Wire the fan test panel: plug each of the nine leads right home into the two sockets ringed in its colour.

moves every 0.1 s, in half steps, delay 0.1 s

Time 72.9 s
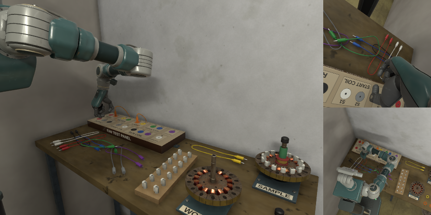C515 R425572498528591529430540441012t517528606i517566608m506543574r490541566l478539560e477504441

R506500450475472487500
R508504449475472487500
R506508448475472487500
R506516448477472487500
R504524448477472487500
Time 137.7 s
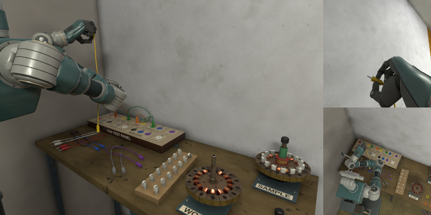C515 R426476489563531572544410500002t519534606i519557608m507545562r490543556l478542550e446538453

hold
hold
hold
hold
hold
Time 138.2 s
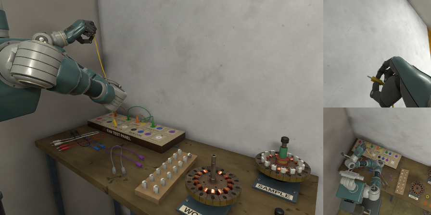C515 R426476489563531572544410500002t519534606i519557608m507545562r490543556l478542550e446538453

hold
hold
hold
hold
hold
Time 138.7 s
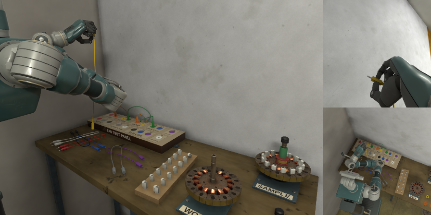C515 R426476489563531572544410500002t519534606i519557608m507545562r490543556l478542550e446538453

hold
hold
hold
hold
Rt499505498
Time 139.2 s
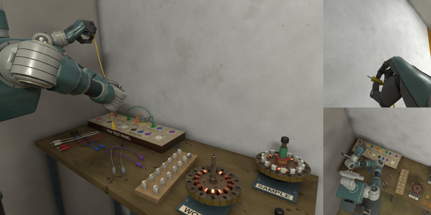C515 R426476489563531572544410500002t519534606i519557608m507545562r490543556l478542550e446538453

hold
hold
hold
hold
hold
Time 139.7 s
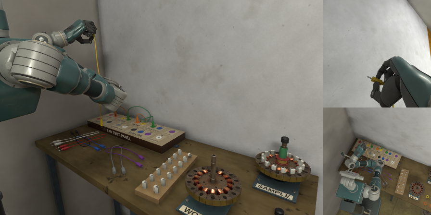C515 R426476489563531572544410500002t518534606i519557608m507545562r490543556l478542550e446538453

hold
hold
hold
hold
hold
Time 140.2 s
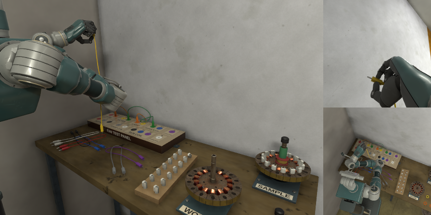C515 R426476489563531572544410500002t518534606i519557608m507545562r490543556l478542550e446538453

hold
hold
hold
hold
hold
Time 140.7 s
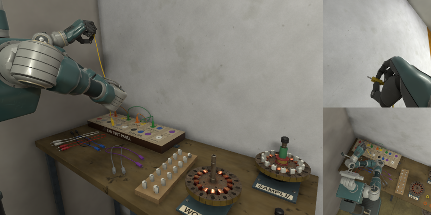C515 R426476489563531572544410500002t518534606i519557608m507545562r490543556l478542550e446538453

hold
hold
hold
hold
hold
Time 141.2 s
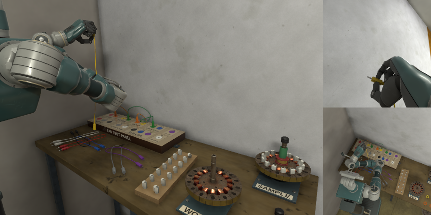C515 R426476489563531572544410500002t518534606i519557608m507545562r490543556l478542550e446538453

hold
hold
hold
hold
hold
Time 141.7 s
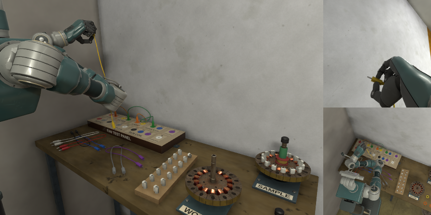C515 R426476489563531572544410500002t518534606i519557608m507545562r490543556l478542550e446538453

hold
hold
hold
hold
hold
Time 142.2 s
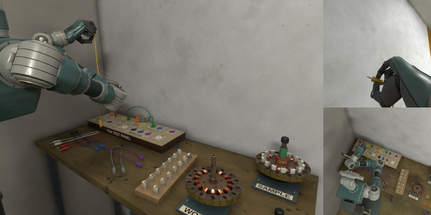C515 R426476489563531572544410500002t518534606i519557608m507545562r490543556l478542550e446538453

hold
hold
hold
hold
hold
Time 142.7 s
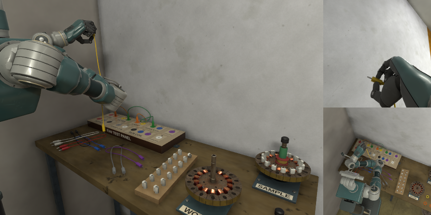C515 R426476489563531572544410500002t518534606i519557608m507545562r490543556l478542550e446538453

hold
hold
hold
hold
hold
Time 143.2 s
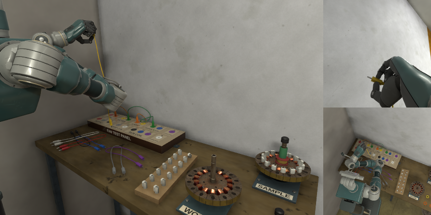C515 R426476489563531572544410500002t518534606i519557608m507545562r490543556l478542550e446538453

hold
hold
Rt501505498
hold
hold
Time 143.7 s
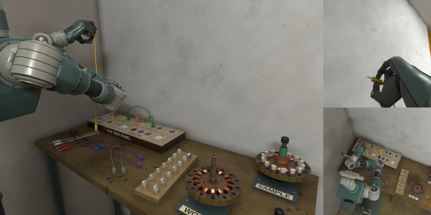C515 R426476489563531572544410500002t518534606i519557608m507545562r490543556l478542550e446538453

hold
hold
hold
hold
hold
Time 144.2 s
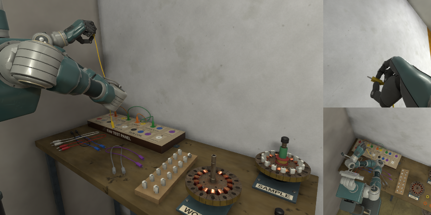C515 R426476489563531572544410500002t518534606i519557608m507545562r490543556l478542550e446538453

hold
hold
hold
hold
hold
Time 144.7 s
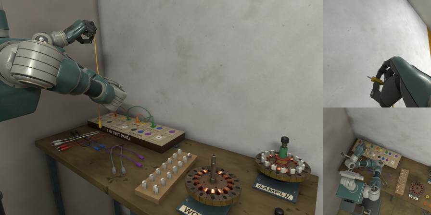C515 R426476489563531572544410500002t518534606i519557608m507545562r490543556l478542550e446538453

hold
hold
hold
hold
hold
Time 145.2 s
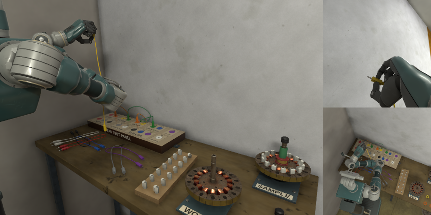C515 R426476489563531572544410500002t518534606i519557608m507545562r490543556l478542550e446538453

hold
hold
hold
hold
R496504500498500500500
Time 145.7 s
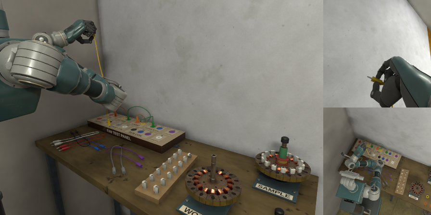C515 R426476489563531572544410500002t518534606i519557608m507545562r490543556l478542550e446538453

R494510499494500499500
R492516501490502499500e488514497
R489522505488502499500e485520494
R487530507486502496500e485524490
R487538509483502494500e489526489
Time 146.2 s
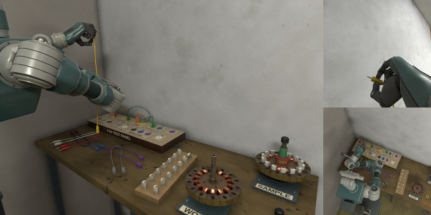C515 R424480490564536568544410506002t518534606i519557608m507545562r490543556l478542550e443541452

R485544508479502492500e489528487
R483546510479502492500
R483548512479502490500
R485548512479502488500
R487542513481502488500
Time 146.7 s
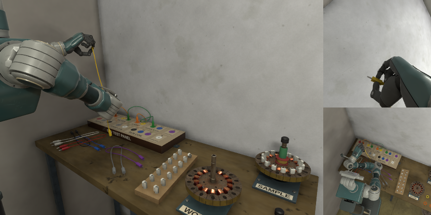C515 R421493493568542560537410522002t518534606i519557608m507545562r490543556l478542550e441548448

R490536519483500490500
R494530532481496490500e518496498
R499528544477494491500e530478505
R502528555473492489500t501505498i500495497e535470508
R501532561472490485500t502506497i501494496e530474505
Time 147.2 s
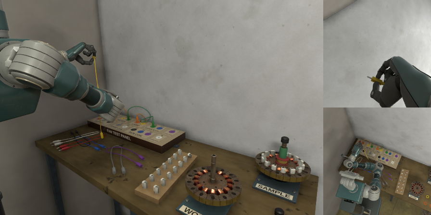C515 R420502502571547552527413540002t518534606i519557608m507545562r490543556l478542550e446545448

R499532560472488481500t502508496i501493496e519494496
R499532558474488479500t501509496i501492496e511508491
R502538553474488477500t501510495i502491495
R507546549474488479500t501511495i502490494
R511556544472486483500t501510495
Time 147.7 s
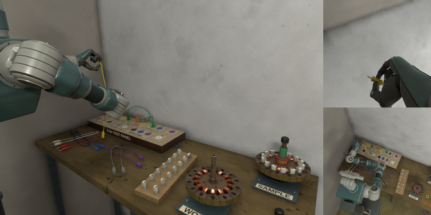C515 R421511516575546548509421561001t519535606i518557608m507545562r490543556l478542550e450545447

R512566538470486484500t501511495i502489494
R514572536468486484500e532498483
R514572536468486482500e536488488
R518568534470486482500e531490489
R518568532470486484500
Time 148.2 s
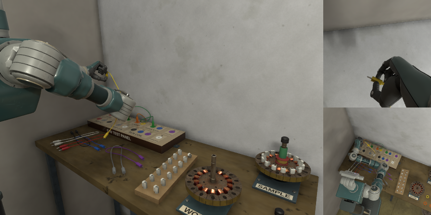C515 R426530528577547543488445582001t519535606i519557608m507545562r490543556l478542550e459545443

R521566531470484484500
R521564531470484484500
R521564529470484484500
R521562529470484484500
R523562529470484482500e518484498
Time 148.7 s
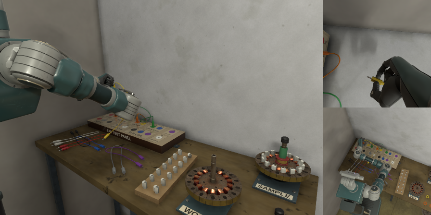C515 R433548536578548540469473591001t519535606i519557608m507545562r490543556l478542550e463544440

R523564529472484483500e516482502
R521568527474484483500
R515572524477484485500
R510570515485488488500
R503568506491494493500
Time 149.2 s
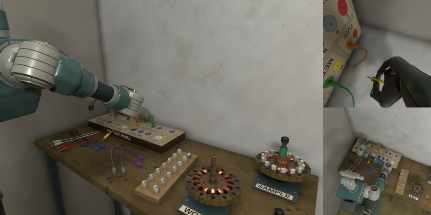C515 R439566543580546540455500589001t519535606i519557608m507545562r490543556l478542550e465543440

R500556502t501509496i501490494
R498544502t501505498i501493496
R498524500500498500500t501504499i501494497
hold
Rt500505498
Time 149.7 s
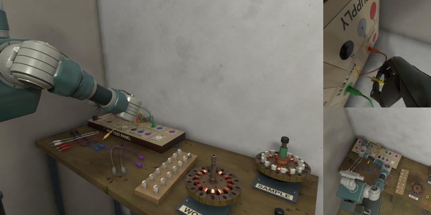C515 R439578544580545540453504588002t519534606i519557608m507545562r490543556l478542550e463546439

hold
hold
hold
hold
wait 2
R496514502
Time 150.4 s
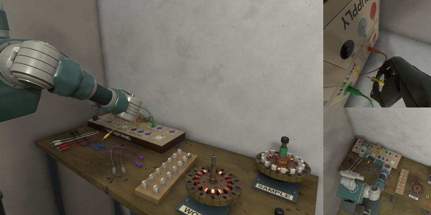C515 R440578544580545541453504588002t519534606i519557608m507545562r490543556l478542550e463546439

R494528501
R492532499
R494526499500500502500
R494518499e496502502
R496514500e496500502
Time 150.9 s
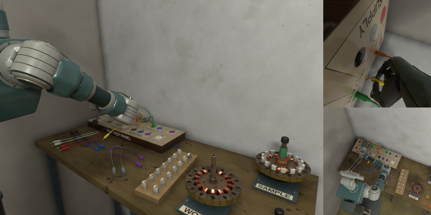C515 R439585544579546540453504588002t518534606i519557608m507545562r490543556l478542550e461549438

R496512498500500502500e498500500
R496510498498500504500
R496506498
R496502500500500502500t501506498
R498502498t502507497i501493496
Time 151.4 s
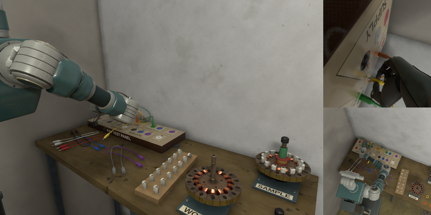C515 R438587544578548540453503588002t518534606i519557608m507545562r490543556l478542550e461549438

R498502498t502508496i501492495
Rt502511495i502489494m500500501r500500501l501500501
R498504496t503518490i504483489m500500502r500499501
R499508494t504525484i505478483
R501514492i505477481m499500500
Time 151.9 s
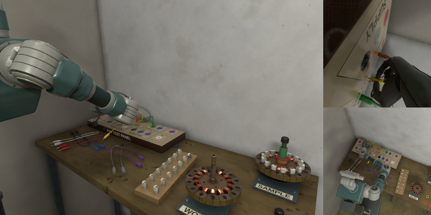C515 R438587544578548540453503588001t518535606i519557608m507545564r490543557l478542551e461549438

R501516494m500500499r500500499
R499518494i506476481
R499522492
R501526492
R501524492
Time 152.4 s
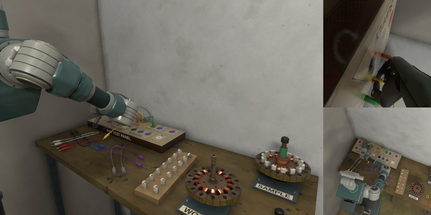C515 R439589544578548541453502588000t517536606i518557609m507545563r490543556l478542551e460550437

hold
hold
R499516494
R499508494
R498502496
R498498498
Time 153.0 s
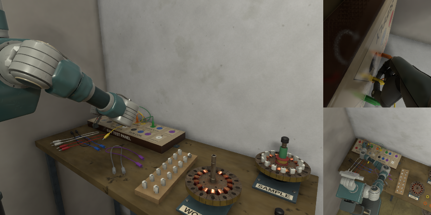C515 R439590544578548540453502588000t517536606i518557609m507545563r490543556l478542551e460550437

hold
Rt503524483
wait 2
R498508496
R499514494
R499522494
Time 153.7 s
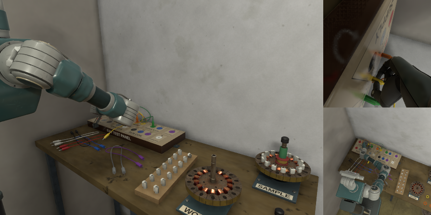C515 R439589544578548541453502588000t518536606i518557609m507545563r490543556l478542551e460550437

R499528492
R499528492
R499526494
R498518496
R498510496
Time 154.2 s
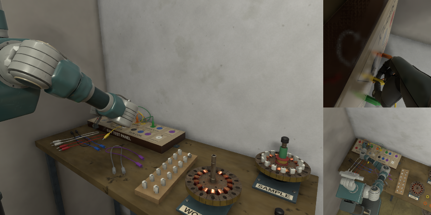C515 R439590544578547541453501588000t515537606i518558609m507545563r490543556l478542551e460551437

R498502498
R498496498
hold
hold
R496500498
